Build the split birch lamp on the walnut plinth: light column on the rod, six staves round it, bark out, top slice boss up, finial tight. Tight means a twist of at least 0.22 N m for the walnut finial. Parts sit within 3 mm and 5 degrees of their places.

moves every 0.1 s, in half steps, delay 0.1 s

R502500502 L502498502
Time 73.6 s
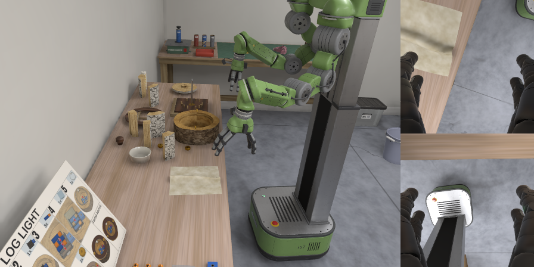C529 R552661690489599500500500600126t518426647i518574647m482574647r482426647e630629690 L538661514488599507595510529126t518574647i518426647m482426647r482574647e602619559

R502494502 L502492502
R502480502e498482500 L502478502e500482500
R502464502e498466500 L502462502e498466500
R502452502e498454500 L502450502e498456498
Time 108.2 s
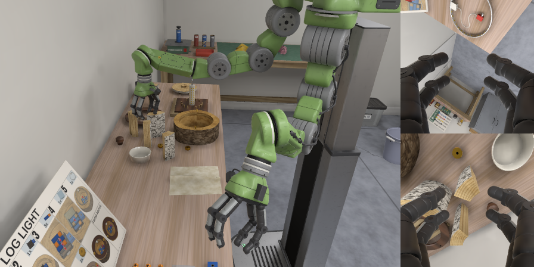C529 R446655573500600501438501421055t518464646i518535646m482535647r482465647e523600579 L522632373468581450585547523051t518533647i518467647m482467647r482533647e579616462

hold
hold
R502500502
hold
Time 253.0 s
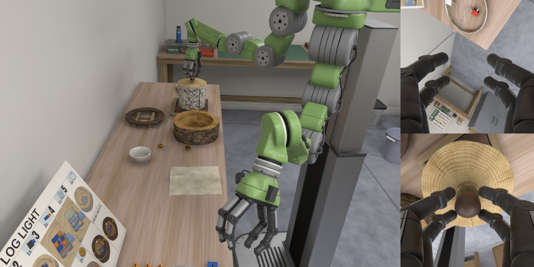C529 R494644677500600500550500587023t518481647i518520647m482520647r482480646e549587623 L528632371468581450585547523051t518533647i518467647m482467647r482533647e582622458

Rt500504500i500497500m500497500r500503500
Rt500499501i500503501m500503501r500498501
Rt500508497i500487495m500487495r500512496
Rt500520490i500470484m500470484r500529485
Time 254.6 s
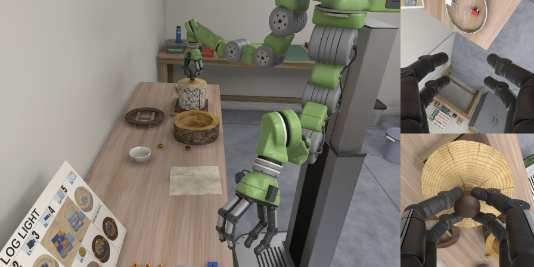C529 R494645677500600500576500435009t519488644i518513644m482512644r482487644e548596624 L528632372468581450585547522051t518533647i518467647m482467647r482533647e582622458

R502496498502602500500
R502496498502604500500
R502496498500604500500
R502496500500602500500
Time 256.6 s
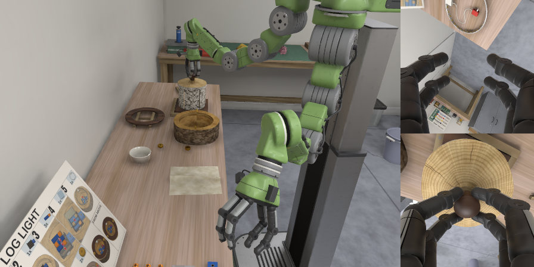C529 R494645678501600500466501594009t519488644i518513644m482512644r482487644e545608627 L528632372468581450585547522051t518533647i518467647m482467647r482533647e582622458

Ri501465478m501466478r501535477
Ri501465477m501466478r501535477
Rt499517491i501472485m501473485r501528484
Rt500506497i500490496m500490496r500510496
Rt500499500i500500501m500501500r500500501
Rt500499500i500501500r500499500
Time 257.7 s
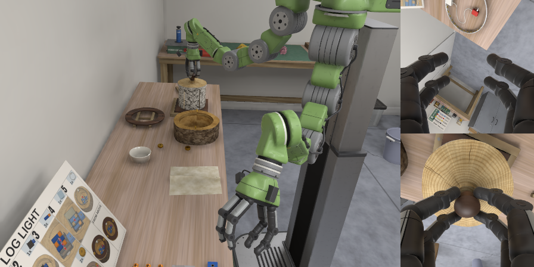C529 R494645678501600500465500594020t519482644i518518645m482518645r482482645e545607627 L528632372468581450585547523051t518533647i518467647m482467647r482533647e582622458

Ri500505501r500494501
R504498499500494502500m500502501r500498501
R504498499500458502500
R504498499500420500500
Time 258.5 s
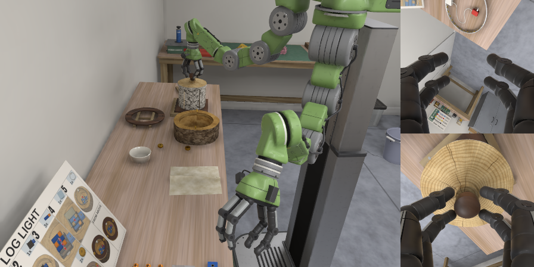C529 R494645677500600500409500541032t519476646i518524646m482524647r482476647e546606626 L528632371468581450585547523051t518533647i518467647m482467647r482533647e582622458

R502498500500398500500
R504498499500396500500
R504498499500396500500
R502498500500398500500
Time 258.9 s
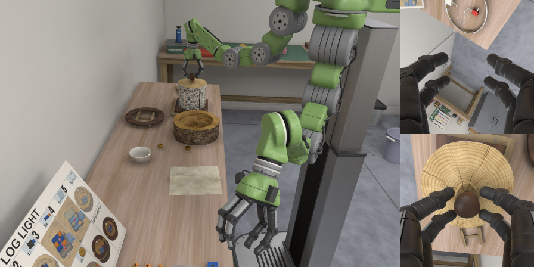C529 R494645677500600500406500466032t519476646i518524646m482524647r482476647e546603625 L528632371468581450585547523051t518533647i518467647m482467647r482533647e582622458

R502498500500398500500
R502498498500396500500
R502500498500396500500
R502498500500396500500
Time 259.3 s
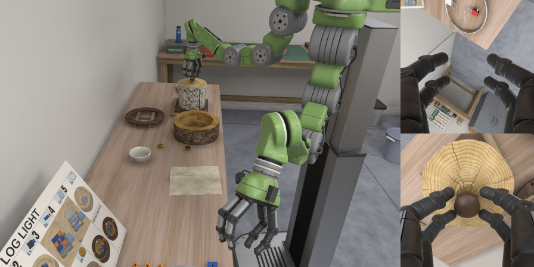C529 R494645677500600500448500415032t519476646i518524646m482524647r482476647e547601625 L528632371468581450585547523051t518533647i518467647m482467647r482533647e582622458

R504498499500396500500
R504498499500398502500
R502498500500398502500
R502498500500396500500
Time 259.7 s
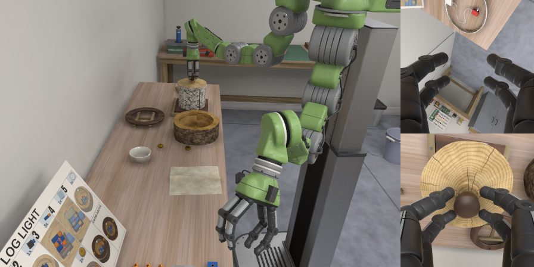C529 R494645678500600500532500405032t519476646i518524646m482524647r482476647e548598624 L528632371468581450585547523051t518533647i518467647m482467647r482533647e582622458

R502500498500396500500
R502498498502398500500
R502498498500398500500
R504498499500396500500
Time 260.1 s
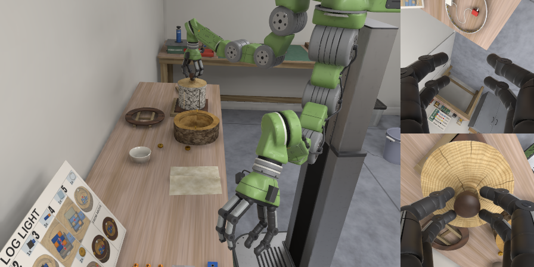C529 R494645677500600500589500454032t519476646i518524646m482524647r482476647e548594624 L528632372468581450585547523051t518533647i518467647m482467647r482533647e582622458

R504498501500396502500
R502498500500396502500
R502498498500396500500
R502498500500396500500
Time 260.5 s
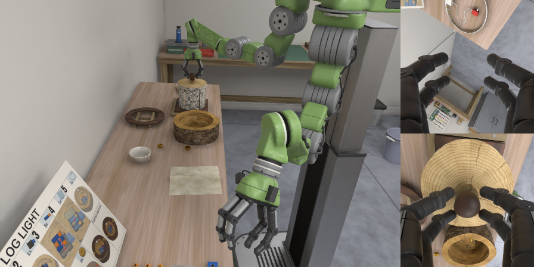C529 R494645677500600500598500520032t519476646i518524646m482524647r482476647e548592624 L528632371468581450585547523051t518533647i518467647m482467647r482533647e582622458

R502498500500398500500
R502498500500406500500
R504498499500440500500
R502498500500478502500
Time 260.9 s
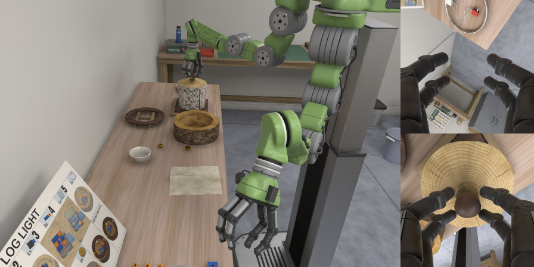C529 R494645677500600500553500585032t519476646i518524646m482524647r482476647e548588623 L528632371468581450585547523051t518533647i518467647m482467647r482533647e582622458

hold
R502498500500500500500
hold
hold
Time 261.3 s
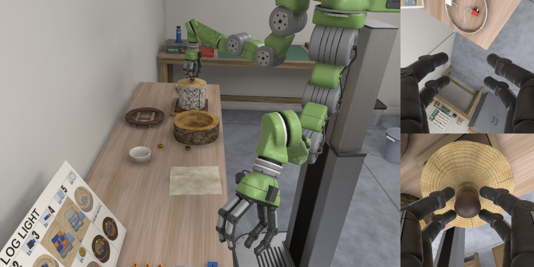C529 R494645678500600500549500587032t519476646i518524646m482524647r482476647e548588623 L528632371468581450585547523051t518533647i518467647m482467647r482533647e582622458

Rt500502500i500498500m500497500r500503500
Rt500507500i500492500m500492500r500509500
Rt500503500i500498500m500498499r500502499
Rt500508498i500488497m500487496r500513496
Rt500501500i500498500m500498500r500502500
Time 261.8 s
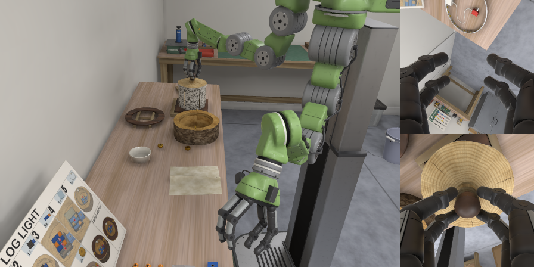C529 R494645678500600500550500587023t519481646i518520646m482519646r482481646e548588623 L528632371468581450585547523051t518533647i518467647m482467647r482533647e582622458

Rt500503501i500497501m500501501r500502501
R502498498t500504499i500493498m500493498r500507498
Rt500516493i500476489m500475489r500524489
R502500500500508500500t500519490i500471484m500470484r500528484
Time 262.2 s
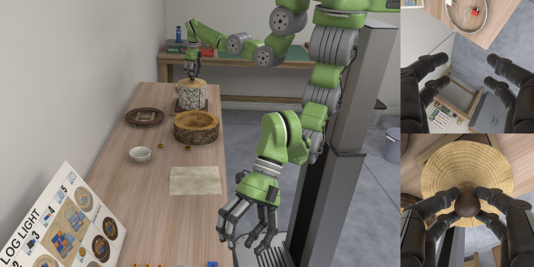C529 R494645677500600500550500587015t519485646i518516646m482516646r482486646e548588623 L528632371468581450585547523051t518533647i518467647m482467647r482533647e582622458

R502498500500542500500m500474486r500526486
R502496498500580500500t499515493i500474487m500475487r500525487
R502496498500600500500t499516492i500473485m500474486r500527485
R502496498500604500500t499519490i500469482m500470483r500530482
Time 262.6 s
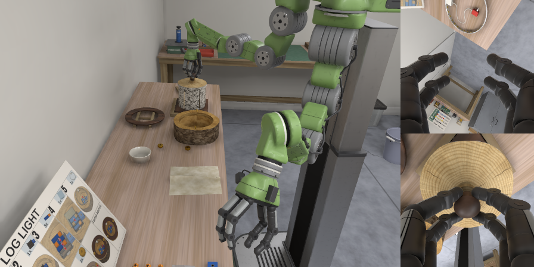C529 R494645678500600500580500560010t519488644i518513645m482513644r482487645e548591624 L528632372468581450585547522051t518533647i518467647m482467647r482533647e582622458

R502496498500604500500t499522488i500466479m500467480r500534479
R502496498502604500500t499523487i500464477m500465478r500535477
R502496498502604500500
R502496498500604500500
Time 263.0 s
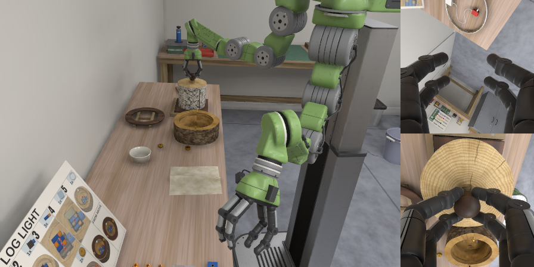C529 R494645677500600500599500487009t520488644i518513644m482512644r482488644e548595624 L528632372468581450585547523051t518533647i518467647m482467647r482533647e582622458

R502496500500604500500
R502496500500604500500
R502496498502602500500
R502496498500602500500
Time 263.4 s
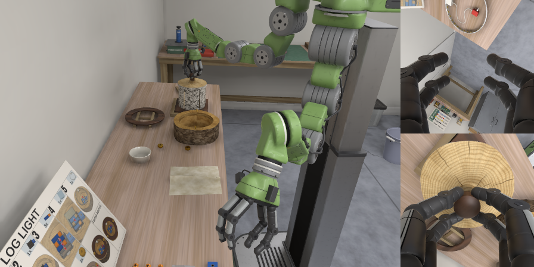C529 R494645677500600500562500422009t520488644i518513644m482512644r482487644e547598624 L528632372468581450585547523051t518533647i518467647m482467647r482533647e582622458

R502496498500604500500
R502496500500604500500
R502496500500604500500
R504496497500604500500
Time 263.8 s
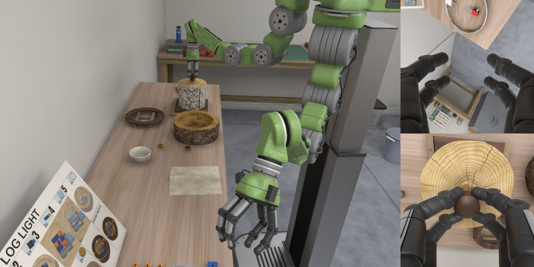C529 R494645678500600500490500401009t520488644i518513644m482512644r482487644e547601625 L528632372468581450585547523051t518533647i518467647m482467647r482533647e582622458

R502496498500602500500
R502496498500602500500
R504496497500604500500
R504496497500604500500
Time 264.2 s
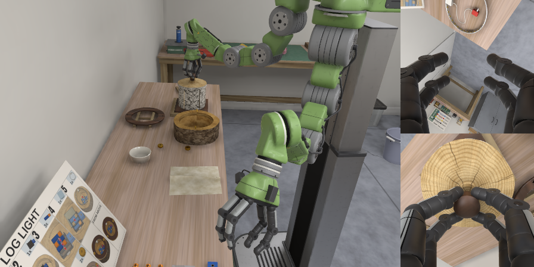C529 R494645678500600500423500436008t520488644i518513644m482512644r482487644e546604625 L528632372468581450585547522051t518533647i518467647m482467647r482533647e582622458

R504496497500604500500
R504496497500604500500
R504496497500604500500
R504496497500604500500
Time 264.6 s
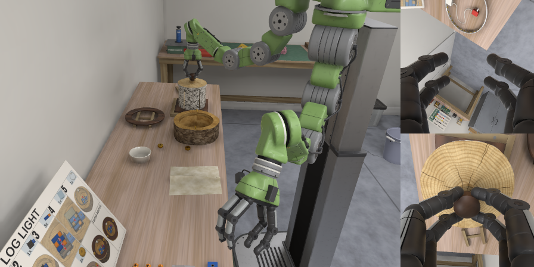C529 R494645678500600500400500498008t520488644i518513644m482512644r482487644e546606626 L527632372468581450585547522051t518533647i518467647m482467647r482533647e582622458

R502496498500602500500
R502496498500602500500t498522488i501465477m501466479r501535478
R502496498500604500500i501465477m501466479r501535478
R502496498500598502500i501465477m501466479r501535478
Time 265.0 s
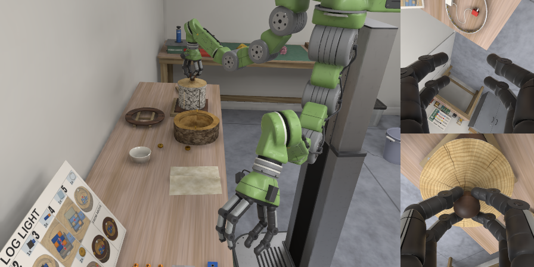C529 R494645678501600500434501575008t520488644i518513644m482512644r482487644e545608627 L528632372468581450585547522051t518533647i518467647m482467647r482533647e582622458

R502496498500560502500i501465477m501466478r501535477
R502496498500522500500i501465477m501466479r501535478
Rt498520489i501467480m501469481r501532480
Rt498513493i502475487m502477488r502525487
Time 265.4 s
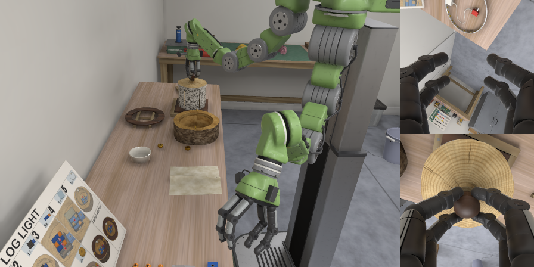C529 R494645678500600500466500594009t520488644i518513644m482512644r482487644e545609627 L528632372468581450585547522051t518533647i518467647m482467647r482533647e582622458

Rt499511495i501479490m501481491r501521490
Rt500504498i500492497m500493497r500508497
Rt500501500i500500499m500499500r500501500
Rt500499500i500501500m500501500r500499500
Rt500499500i500501500m500501500
Rt500498500i500501500m500501500r500499500
R502498498t499494500i500505500m500506500r500495500
Rt499491501i500508501m500509501r500492501
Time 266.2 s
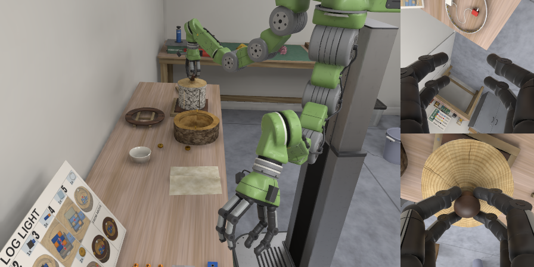C529 R494645678500600500466500594016t520485645i518516645m482515645r482484645e545609627 L528632372468581450585547523051t518533647i518467647m482467647r482533647e582622458

Rt499492501i500509501m500510501r500491501
Rt499496501i500505501m500506501r500495501
R504498499500492500500t499499501m500502501
R504498499500456500500
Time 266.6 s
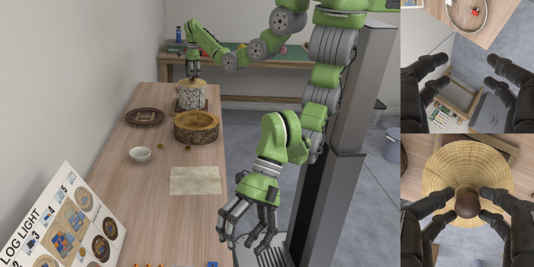C529 R494645677500600500465500594032t519476646i518524646m482525646r482476646e545609627 L528632371468581450585547523051t518533647i518467647m482467647r482533647e582622458

R504498499500420500500m500499500
R502498500500402500500
R502498498500396500500
R502498498500396500500
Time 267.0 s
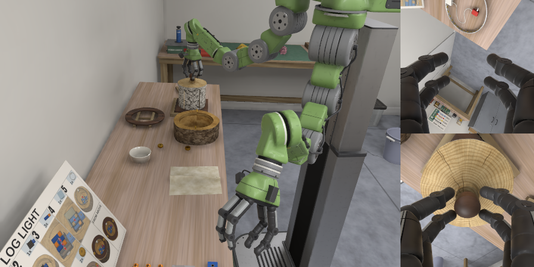C529 R494645678501600500425501566032t518476646i518525646m482524646r482476646e545608626 L528632372468581450585547523051t518533647i518467647m482467647r482533647e582622458

R502498498500396500500
R502498500500396500500
R504498499500396500500
R504498499500398500500
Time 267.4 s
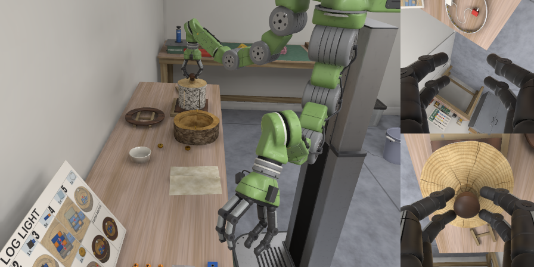C529 R494645677501600500401501484032t518476646i518525646m482524646r482476646e546605626 L528632371468581450585547523051t518533647i518467647m482467647r482533647e582622458

R502498500500398500500
R502498500500396500500
R502498498500396500500
R502498498500396500500
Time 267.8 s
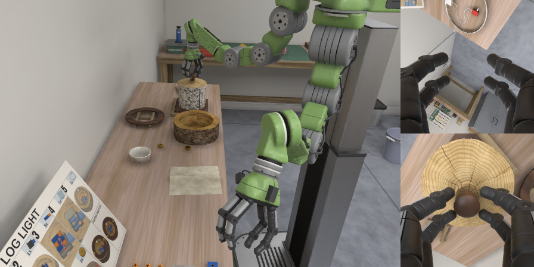C529 R494645677500600500440500420032t518476646i518525646m482524646r482476646e547603625 L528632371468581450585547523051t518533647i518467647m482467647r482533647e582622458

R502498500500398500500
R504500499500398500500
R504498499500396500500
R502498500500396500500
